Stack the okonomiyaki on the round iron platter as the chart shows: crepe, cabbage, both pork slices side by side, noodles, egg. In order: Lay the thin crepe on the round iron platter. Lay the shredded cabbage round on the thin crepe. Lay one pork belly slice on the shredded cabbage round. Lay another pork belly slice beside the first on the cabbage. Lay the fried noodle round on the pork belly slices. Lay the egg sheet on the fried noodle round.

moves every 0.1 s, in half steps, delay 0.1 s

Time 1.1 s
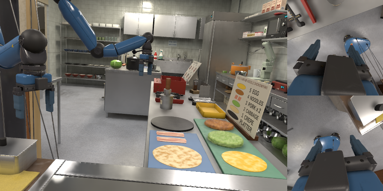C513 R417561429500600500448500415094e355518477 L506545618500600500448500415094e431510603

hold
R503498503 L492510484500498496500
R507498508 L477526458503498490500
R511496513501500502500 L466540436506496487500
R512496515 L460546421505496485460
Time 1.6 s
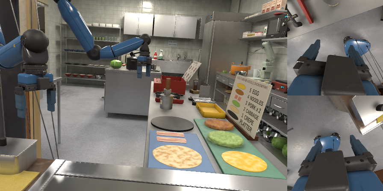C513 R418561430500600500448500415094e355518477 L503549612505600501449504414094e427514601

R512496515501500502500 L457546414504496483460
R514496514501500504500 L456546412504496483460
R515494516 L456542412504496488500
R515494516501500502500 L456540412503496490500
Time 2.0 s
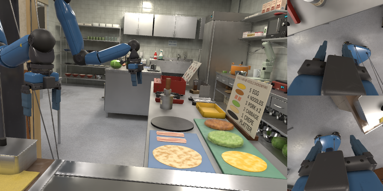C513 R421560433498600501448499415094e357517477 L494559593517598506453513413044e409522593

R515494516 L455536408501498491500
R516496513501502502500 L454532406
R516496513 L455524404
R516494513501500502500 L455518402497502503500
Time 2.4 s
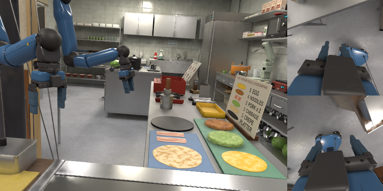C513 R424559437496600501447499415094e360516478 L484567573521597507455516412040e396525589

R513496512 L459508407497504510500
R511498511501500502500 L465500417497504514500
R507498506501500502500 L477496442496504510500
L490496476496502506500
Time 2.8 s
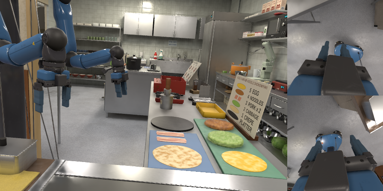C513 R427558439495600502447499415094e362515478 L475568554515599506452512413040e395525585

R501498502
hold
L499498503500500500500
hold
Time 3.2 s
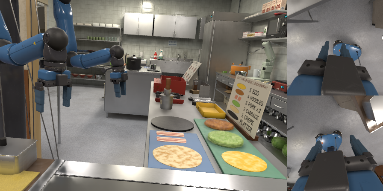C513 R427558439495600502447499415094e363515478 L475568552514599504451510413040e396525585

L500500500
B505501500
B513503500
B521505500
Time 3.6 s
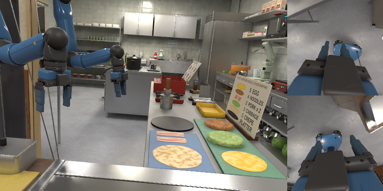C513 R429557439495600501447499415094e365515477 L476567552514599504451511413040e399525584

B525506501
B527506501
B526506501
B521505500
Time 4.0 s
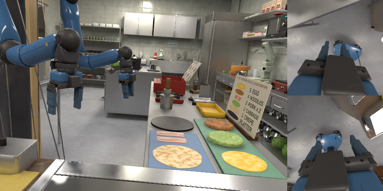C513 R440558435495600502447498415094e374515474 L487568548514599504451510413040e407525581

B513503500
hold
hold
B501500500
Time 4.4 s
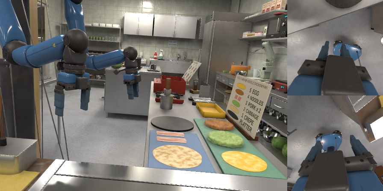C513 R445558434494600502447499415094e380515472 L492568547513599504451511413040e413525579

B503501500
B503501500
B504501500
B506501500
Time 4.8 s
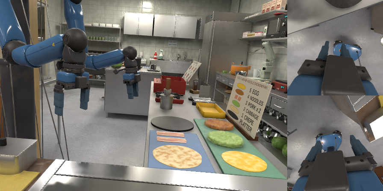C513 R445558434495600502447499415094e380515472 L492568547514599504451511413040e414525579

B506501500
B506501500
B507502500
B508502500
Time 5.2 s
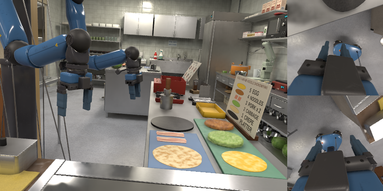C513 R448558433495600502447499415094e383515471 L495568546514599504451511413040e416525578

B508502500
B509502501
B509502501
B509502500
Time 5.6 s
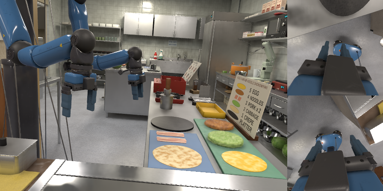C513 R452558432495600502448499415094e387515470 L499568545514599504452511413040e420525577

B510502500
B511502500
B510503500
B510503500
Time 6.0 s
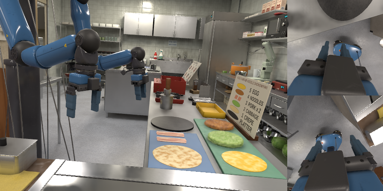C513 R456558430495600502447499415094e391515469 L503568543514599504452511413040e424525575

B511502500
B511502500
B510503501
B509502501
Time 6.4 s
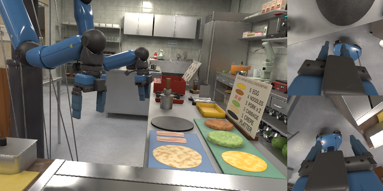C513 R461558429495600502448499415094e395515467 L507568542514599504452511413040e428525574

B509502500
B509502500
B509502500
B508502500
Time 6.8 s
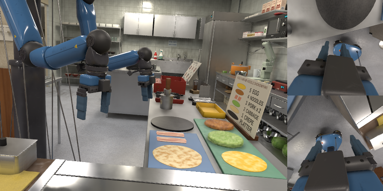C513 R465558428495600502448499415094e400515466 L511568541514599504452511413040e432525573

B508502500
B507501500
B506501500
B505501500
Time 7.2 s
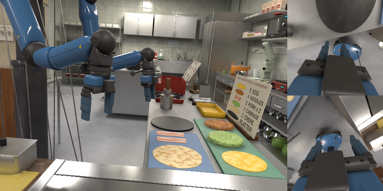C513 R468558426495600502448499415094e403515465 L515568539514599504452511413040e436525572

B504501500
B504501500
hold
B502501500
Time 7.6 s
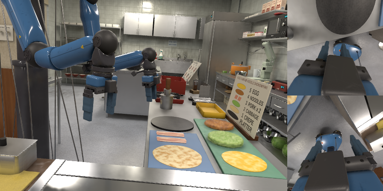C513 R470558426495600502448499415094e405515464 L516568539514599504452511413040e438525571

hold
hold
hold
B494499500
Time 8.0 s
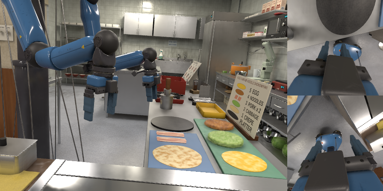C513 R470558426495600502448499415094e405515464 L517568539514599504452511413040e438525571

B488497500
hold
hold
hold
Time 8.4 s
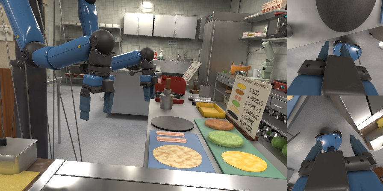C513 R466557427495600501448499415094e402515465 L513567540514599504452511413040e435525572

hold
hold
hold
hold
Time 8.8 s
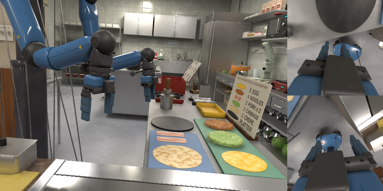C513 R468558426494600502448499415094e402515465 L514568540514599504452511413040e435525572

hold
hold
hold
hold
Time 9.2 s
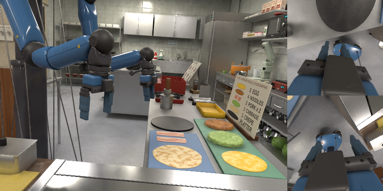C513 R467558427495600502448499415094e402515465 L513568540514599504452511413040e435525572

hold
hold
hold
hold
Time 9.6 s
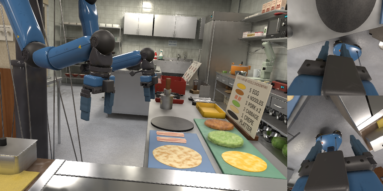C513 R467558427495600502448499415094e402515465 L514568540514599504452511413040e435525572

B501497503
B502488513
B505475526
B508462538
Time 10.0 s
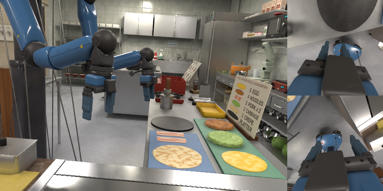C513 R470558427495600501450498413094e403515463 L513568541513599504454510412040e434525571

B510452548
B511445556
B513441561
B514441562
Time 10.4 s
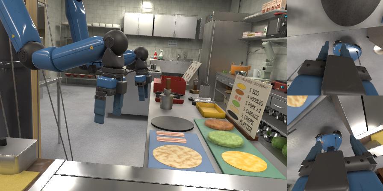C513 R479558421495600501464499407094e408515449 L504568540513599507468511406040e423525560

B513444560
B512449554
B510457546
B507467535
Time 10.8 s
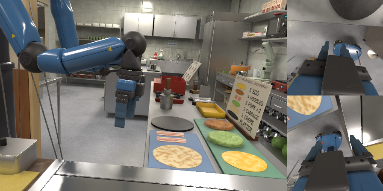C513 R492558417494600500481499402094e417515432 L497568539511599509485511402040e412525544

B503480521
B501492508
B502500501
B506501500
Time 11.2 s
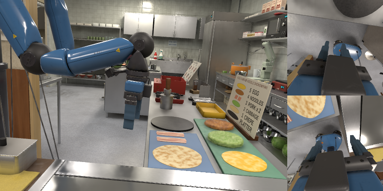C513 R496558416494600500486499401094e422515426 L494568538511599510490511401040e409525537

B510501500
B514501500
B518502499
B522502499
